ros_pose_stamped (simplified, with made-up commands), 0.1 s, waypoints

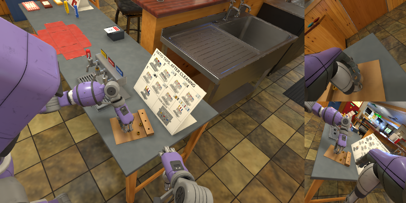R 478 -198 229, 8 16 -98, 48 86 18, 96, tips 15 -12 123, 21 106 124, 4 106 125, -12 107 122. L 518 131 41, 0 0 -100, -13 99 0, 24, tips 15 -27 124, 24 -65 126, 7 -66 125, -10 -41 60. Base. Camera 245 -324 857, 47 48 -75, 79 -61 10
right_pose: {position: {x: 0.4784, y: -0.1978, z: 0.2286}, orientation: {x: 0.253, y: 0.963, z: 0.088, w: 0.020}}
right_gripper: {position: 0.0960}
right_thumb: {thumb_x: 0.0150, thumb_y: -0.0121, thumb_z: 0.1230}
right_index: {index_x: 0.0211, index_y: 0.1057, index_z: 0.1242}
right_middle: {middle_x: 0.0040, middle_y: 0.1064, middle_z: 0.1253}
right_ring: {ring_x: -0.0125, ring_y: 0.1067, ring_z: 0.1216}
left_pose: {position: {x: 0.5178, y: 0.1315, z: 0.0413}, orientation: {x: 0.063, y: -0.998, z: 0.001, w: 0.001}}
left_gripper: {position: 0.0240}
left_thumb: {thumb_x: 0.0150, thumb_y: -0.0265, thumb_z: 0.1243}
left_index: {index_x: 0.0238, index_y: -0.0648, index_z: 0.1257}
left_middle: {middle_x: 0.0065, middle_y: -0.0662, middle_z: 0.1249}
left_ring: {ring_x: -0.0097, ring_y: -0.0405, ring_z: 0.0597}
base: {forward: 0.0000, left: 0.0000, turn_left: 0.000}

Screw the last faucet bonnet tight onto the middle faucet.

right_pose: {position: {x: 0.4783, y: -0.1978, z: 0.2286}, orientation: {x: 0.253, y: 0.963, z: 0.088, w: 0.020}}
left_pose: {position: {x: 0.5177, y: 0.1315, z: 0.0433}, orientation: {x: 0.063, y: -0.998, z: 0.001, w: 0.002}}
left_gripper: {position: 0.0093}
left_thumb: {thumb_x: 0.0170, thumb_y: -0.0445, thumb_z: 0.1193}
left_index: {index_x: 0.0222, index_y: -0.0547, index_z: 0.1228}
left_middle: {middle_x: 0.0063, middle_y: -0.0591, middle_z: 0.1224}
left_ring: {ring_x: -0.0098, ring_y: -0.0415, ring_z: 0.0567}
